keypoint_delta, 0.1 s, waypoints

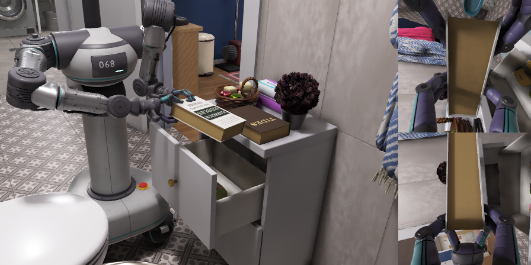R -51 399 971, 91 18 36, -18 98 -3, 33, tips 0 -21 96, 8 24 97, -8 23 97. L -23 406 1012, 80 18 -57, -22 97 -1, 33, tips 0 23 95, 8 -21 97, -8 -21 97. Camera 750, 1 44 90, 100 -1 0

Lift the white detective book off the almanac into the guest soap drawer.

R500501503499520492502491493t500538471i500464481m500464482 L504503502496490493492520493t500462474i500534481m500534481
